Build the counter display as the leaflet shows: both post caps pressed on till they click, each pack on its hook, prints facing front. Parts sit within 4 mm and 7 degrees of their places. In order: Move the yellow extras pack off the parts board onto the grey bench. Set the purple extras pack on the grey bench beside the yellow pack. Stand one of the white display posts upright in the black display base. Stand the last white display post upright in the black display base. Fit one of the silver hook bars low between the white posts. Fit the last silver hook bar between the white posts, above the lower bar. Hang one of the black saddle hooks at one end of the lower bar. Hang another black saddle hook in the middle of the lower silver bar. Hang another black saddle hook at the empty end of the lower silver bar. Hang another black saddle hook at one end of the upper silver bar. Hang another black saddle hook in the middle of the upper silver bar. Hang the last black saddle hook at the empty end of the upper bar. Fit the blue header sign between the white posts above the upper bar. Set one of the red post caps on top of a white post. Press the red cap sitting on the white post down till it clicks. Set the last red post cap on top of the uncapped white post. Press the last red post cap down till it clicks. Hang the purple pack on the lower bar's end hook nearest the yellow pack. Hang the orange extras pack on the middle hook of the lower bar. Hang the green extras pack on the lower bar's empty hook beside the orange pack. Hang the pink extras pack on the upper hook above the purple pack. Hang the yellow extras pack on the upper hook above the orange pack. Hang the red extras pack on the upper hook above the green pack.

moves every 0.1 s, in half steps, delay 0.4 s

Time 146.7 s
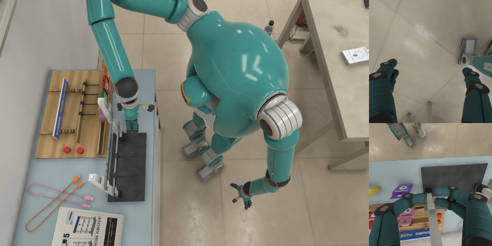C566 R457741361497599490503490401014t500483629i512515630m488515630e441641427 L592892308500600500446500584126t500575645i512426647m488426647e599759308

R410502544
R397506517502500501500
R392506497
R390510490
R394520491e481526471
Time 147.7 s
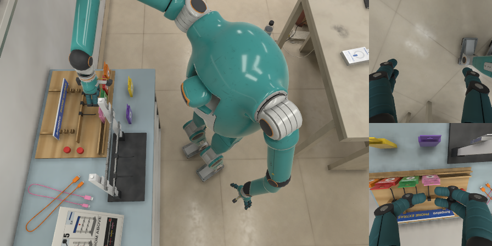C566 R412745381497600491503491400014t500483629i512515630m488515630e437650448 L592892308500600500447500584126t500575645i512426647m488426647e599759308

R487582500e487542473
R496564501
R500536500
hold
R500500500
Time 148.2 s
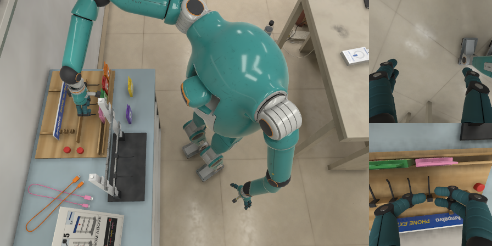C566 R401768381497600491503491400014t500483629i512515630m488515630e431665440 L592892308500600500447500584126t500575645i512426647m488426647e600759308

hold
hold
R498516499501502502500
R499530498
R501536498
R500530500
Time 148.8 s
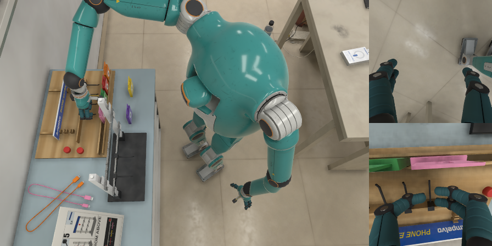C566 R401773381496599490503491401014t500483629i512515630m488515630e431668438 L592892308500600500446500584126t500575645i512426647m488426647e600759308

R500518500
hold
hold
hold
Rt500505500i500495500m500495500
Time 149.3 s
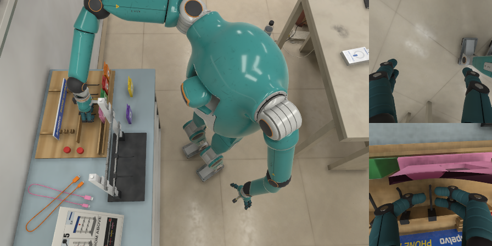C566 R401780381495599491503491400014t500483629i512515630m488515630e430673436 L592892308500600500446500584126t500575645i512426647m488426647e600759308

hold
Rm500495500
Rt500504500i500495500m500495500
Ri500495500m500495500
Rt500503500i500495500m500495500
Rt500499500i500498500m500499500
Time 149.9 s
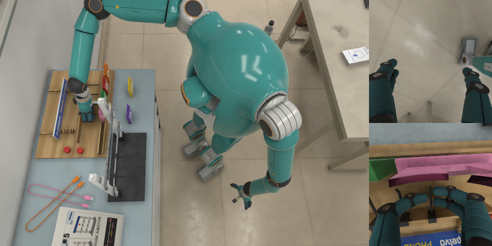C566 R401780381495599491503491400006t500488629i512511630m488510630e430673436 L592892308500600500446500584126t500575645i512426647m488426647e600759308

Rt500506496i500495497m500495497
Rt500513490i500490493m500489492
Rt500518486i500486490m500485489
Rt500515489
Rt500517488i500486491m500485491
Rt500515490i500487493m500486492
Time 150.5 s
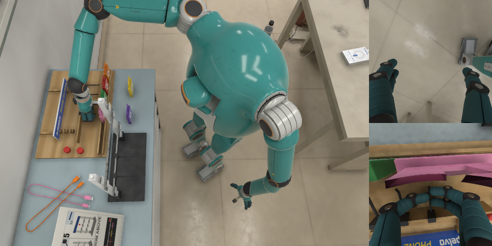C566 R401780381495599491503491400000t500490628i512506630m488507631e430673436 L592892308500600500446500584126t500575645i512426647m488426647e600759308

Rt500513492i500489494m500488494
Rt500510493i500490495m500490494
R499496502t500508495i500492496m500491496
R499484502t500506496i500494497m500493497
R500468500
R501454498
R504438499t500508495i500494496m500493496e509458513
R510422501i500493496e513444519
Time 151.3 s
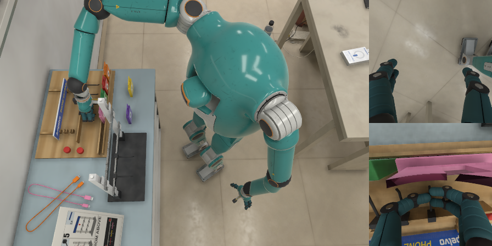C566 R401779381495600491503491400000t500492629i512506630m488506631e430672437 L592892308500600500447500584126t500575645i512426647m488426647e600759308

R525410501t500509494m500492495
R541410502500500500500i500493495
R558416503
R575430501t500510493i500492495m500491494e525446528
R588448499502500501500
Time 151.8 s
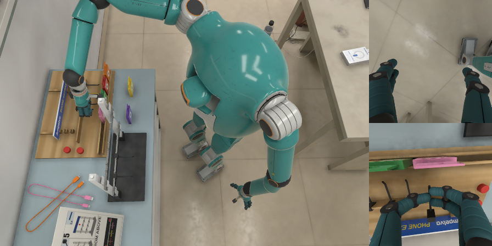C566 R403763381495599491503491400000t500491629i512506630m488506631e433659442 L592892308500600500446500584126t500575645i512426647m488426647e600759308

R597470497
R602486495500500500500t500511492i500491494m500490494
R603492491e510476486
R600496480500498500500t500512491i500490493m500489493e508470465
R594498459
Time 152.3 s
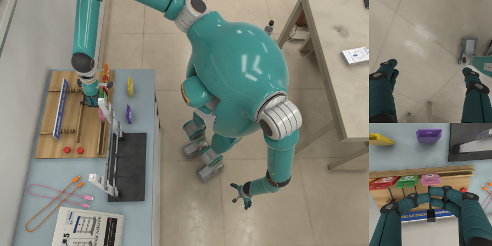C566 R422744381494599491503491400000t500491629i512506630m488506631e439646449 L592892308500600500446500584126t500575645i512426647m488426647e599759308

R578500435500500500500
R556500417t500513490i500489492m500488492
R541502404500500500500
R532504399t500514490i500488492e511506393
R519506401e514510404
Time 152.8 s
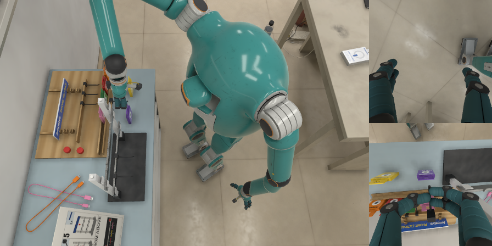C566 R449742375493599491504491400000t500492629i512506630m488506631e441640437 L592892308500600500446500584126t500575645i512426647m488426647e599759308

R504508409t500515488i500487491m500487491
R488512434
R472512469
R471510493499500498500t500516487i500486490m500486490
R483504501
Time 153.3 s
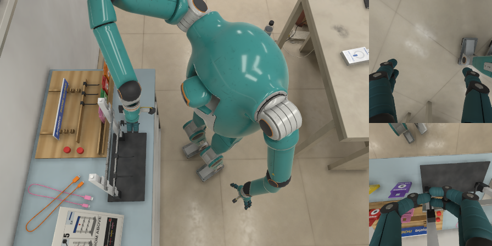C566 R458743349493599492504492400000t500492629i512506630m488506630e443642410 L592892308500600500447500584126t500575645i512426647m488426647e600759308

hold
Rt500517486i500485489m500485489
hold
Rt500518486i500484489m500484489
Rt500517487i500485490m500485490
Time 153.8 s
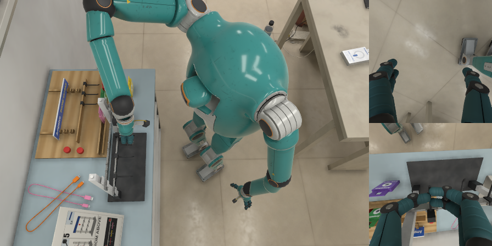C566 R453746343494599491503491400000t500492629i512506630m488506630e442646409 L592892308500600500447500584126t500575645i512426647m488426647e600759308

Rt500515490i500487492m500487492
Rt500513491i500489493m500488493
R501502498
R501504496501498498500
R499506496503498497500t500514490i500488492m500487492
R499508498
R501508498501500498500t500515489i500487491m500486491
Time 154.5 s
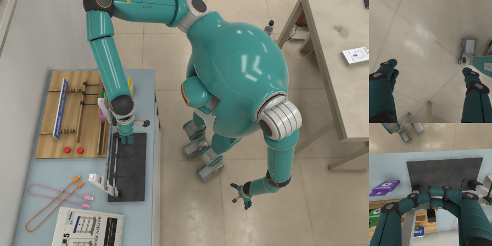C566 R453746343494599491503491400000t500492629i512506631m488506631e442646409 L592892308500600500446500584126t500575645i512426647m488426647e600759308

R500510500
R500510500
R500510500t500516488i500486490m500485490
R500508500
R500510500t500517487i500485490
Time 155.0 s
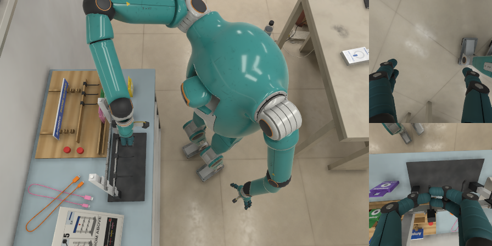C566 R453747342496600492504492400000t500492629i512506631m488506631e441649408 L592892308500600500446500584126t500575645i512426647m488426647e600759308

R500510500499500498500
R500510500t500518486i500484489m500484489
R499506502
R500504500
hold
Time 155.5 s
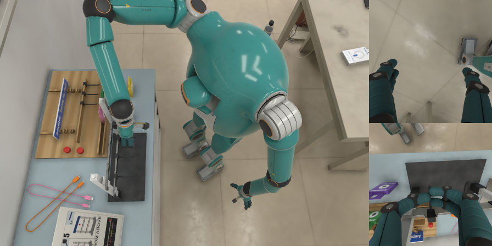C566 R453750342496600492504492400000t500492629i512506631m488506631e441650407 L592892308500600500446500584126t500575645i512426647m488426647e600759308

R500500500
hold
Rt500510494i500491495m500491495
Rt500500499i500499500m500499500
Rt500498500i500501500m500501500
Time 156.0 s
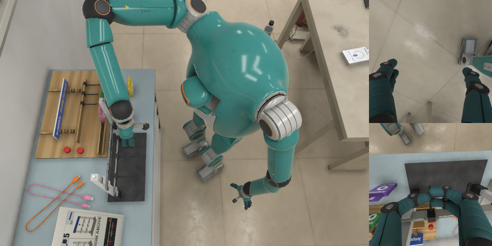C566 R453751342497600492504492400000t500492629i512506631m488506631e440651407 L592892308500600500446500584126t500575645i512426647m488426647e600759308

Rt500497500i500503500m500503500
Rt500496500i500505500m500505500
Rt500493500i500509500m500509500
hold
hold
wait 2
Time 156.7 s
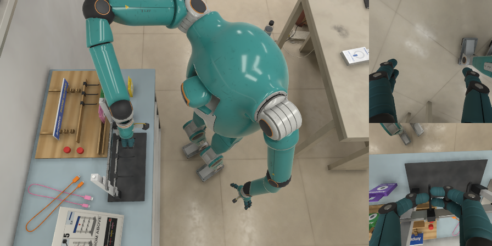C566 R453751342497600492504492400006t500487630i512510631m488510631e440651407 L592892308500600500446500584126t500575645i512426647m488426647e600759308

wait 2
R504480499t500501500
R514462502e511472505
R538466511e515464505
R555480527e515468506
R529488557e501474538
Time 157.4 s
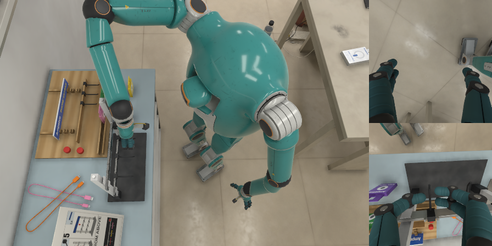C566 R453751342497600492504492400015t500483629i512515631m488515631e441650408 L592892308500600500446500584126t500575645i512426647m488426647e600759308

R489492585e488480574
R470498600e485488594
R466496600e489492601
R461494595
R454498591502500501500
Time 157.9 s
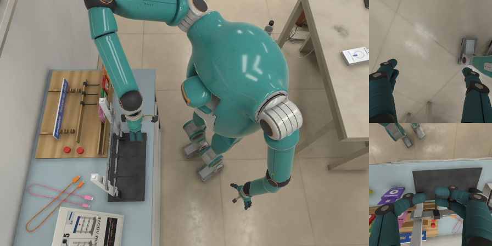C566 R460744351497600492504492400014t500484629i512515631m488515631e442642416 L592892308500600500447500584126t500575645i512426647m488426647e599759308

R437498577
R423502563e504514576
R412504545e504512556
R404504530
R401506523
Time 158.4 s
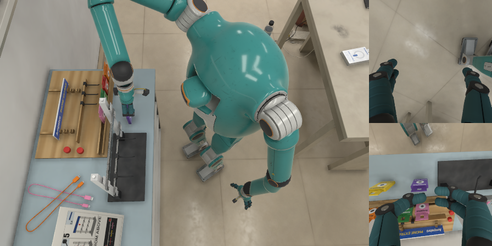C566 R449743377497600491504491400014t500484629i512515631m488515631e440643445 L592892308500600500446500584126t500575645i512426647m488426647e599759308

R400508520
R402516521
R408528523
R424552523499500502500e484532489
R441572522e482538482
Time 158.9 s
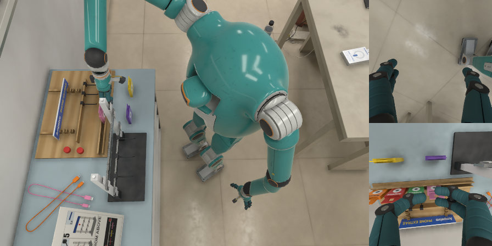C566 R424744387497600492504492400014t500484629i512515631m488515631e440648455 L592892308500600500446500584126t500575645i512426647m488426647e599759308

R459584517e480546482
R476586512e481548480
R489576507e485540481
R495556503e490530485
R498532501
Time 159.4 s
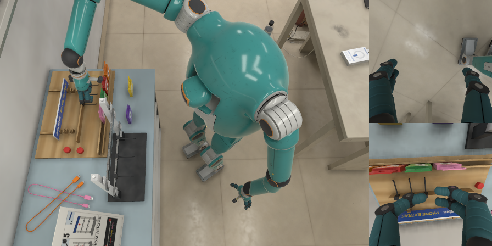C566 R403757393497600491504492400014t500484629i512515631m488515631e435659451 L592892308500600500447500584126t500575645i512426647m488426647e599759308

R500510500
hold
hold
hold
R500516500500502500500
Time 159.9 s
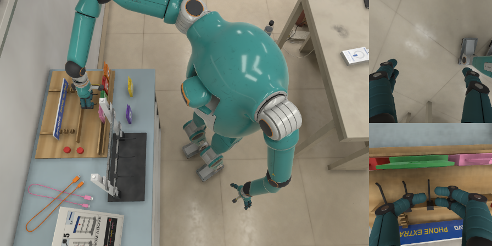C566 R400773394496600491504491400014t500484629i512515631m488515631e432666448 L592892308500600500446500584126t500575645i512426647m488426647e600759308

R502530501499502502500
R502536501499502502500
R500530500
R500518500
hold
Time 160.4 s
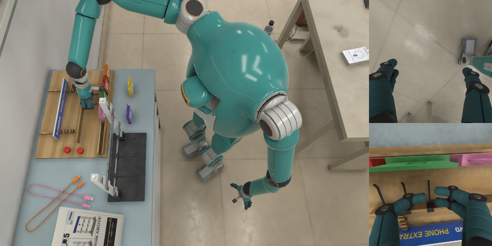C566 R401776394496600491503491400014t500484629i512515631m488515631e432668447 L592892308500600500446500584126t500575645i512426647m488426647e600759308

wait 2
Rt500505500i500495500m500494500
hold
Ri500495500
Rt500504500i500494499m500494499
Ri500495499m500494499
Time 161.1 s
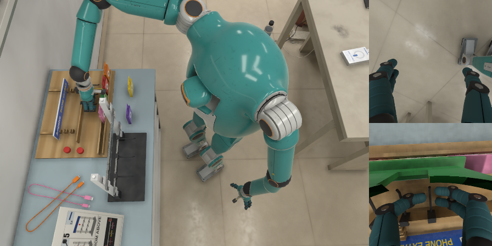C566 R401780394495599491503491400014t500484629i512515631m488515631e431670446 L592892308500600500446500584126t500575645i512426647m488426647e600759308

Rt500503500i500495500
Rt500502498i500498499m500498499
Rt500510492i500493495m500492494
Rt500516486i500487490m500487490
Rt500516487i500486490m500486490
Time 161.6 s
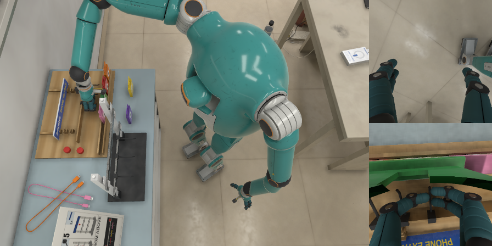C566 R401780394495599491503491400000t500490630i512507631m488507631e431670446 L592892308500600500446500584126t500575645i512426647m488426647e600759308

Rt500517488i500486492m500485491
hold
Ri500486491
Rt500517487i500485491
hold
R500496500
R500482500
R500466500
R500452500e509468511
R505438497e512458514
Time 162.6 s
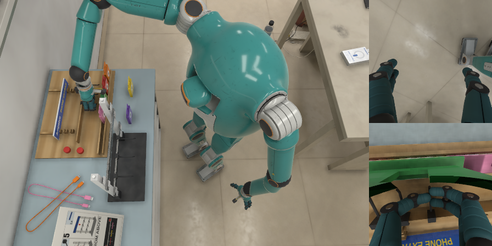C566 R401780394495599491503491400000t500492629i512506630m488506630e431670446 L592892308500600500446500584126t500575645i512426647m488426647e600759308

R516418494e516450524
R534412491
R550410486e522458538
R562416481
R573426480500500500500
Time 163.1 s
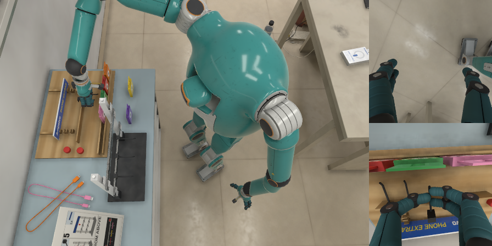C566 R402765393495599491503491400000t500492629i512506630m488506630e434661450 L592892308500600500447500584126t500575645i512426647m488426647e599759308

R582438478
R590448479
R596456479500500500500
R599462477e512468487
R596466470e509466469
